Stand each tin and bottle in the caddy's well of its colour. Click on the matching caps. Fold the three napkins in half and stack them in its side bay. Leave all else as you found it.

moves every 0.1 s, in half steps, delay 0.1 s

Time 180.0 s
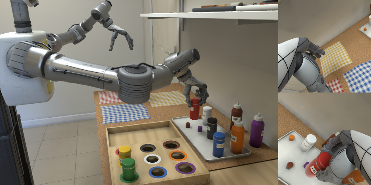C519 R558604509502600500595498532036t514524634i526577635m506576635r489546560e494552422 L471550607500600500404500473104t509510633i525388635m506387635r489387631e391532659

R410500449499490504500t500521495
R413500444499488504500t500521495
R415500444501488502500t500521495
R414500442501488502500t500521495
R415500444499490502500t500521495
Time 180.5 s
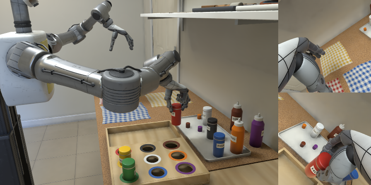C519 R536604496502600500591498541036t514524634i526577635m506576635r489546560e485550401 L471550606500600500404500473104t509510633i525388635m506387635r489387631e391532659

R415500444499490502500t500521495
R413500444501490502500t499521495
R412500443501490504500t499521495
R414500442499490504500t499521495m501491497
R415500444499490502500t499521495
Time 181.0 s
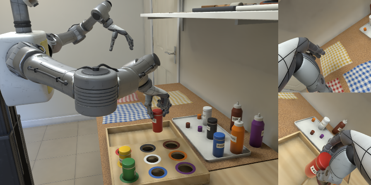C519 R513604481501600501587498549036t514524634i526576635m506576635r489546560e471544383 L471550606500600500404500473104t509510633i525388635m506387635r489387631e391532659

R415500444501490502500t499521495
R415500444501490502500t499521494
R415500446499490502500t499521494
R423502450499488502500t499521495
R433504457501490502500t499521495
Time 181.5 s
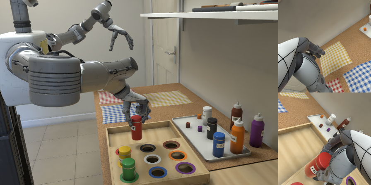C519 R492604467501600500583499556036t514524634i526576635m507576635r489546560e454531369 L471550606500600500404500473104t509510633i525388635m507387635r489387631e391532659

R449514469501494502500t499521495
R467522479t499521495
R481526487t499521495i498489498
R492522494t499521495
R496512499t499521495
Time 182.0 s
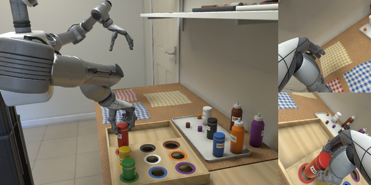C519 R480609459500600500580500560036t514524634i526576635m507576635r489546560e444525365 L471550606500600500404500473104t509510633i525388635m506387635r489387631e391532659

Rt499521494
Rt499521494
Rt499521494
R498498499t499521495
R498502499501494498500t499521495
R495504497505490494500t499521495
